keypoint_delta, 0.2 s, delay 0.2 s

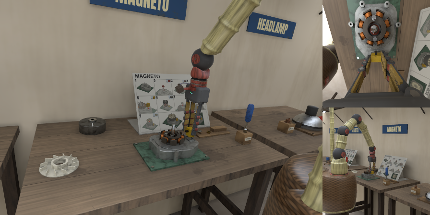R 153 311 743, -1 100 0, -45 -1 89, 31. Base. Camera 405, 3 30 95, 100 -10 0

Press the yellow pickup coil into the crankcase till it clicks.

R501504499495499510506499488 B500500500
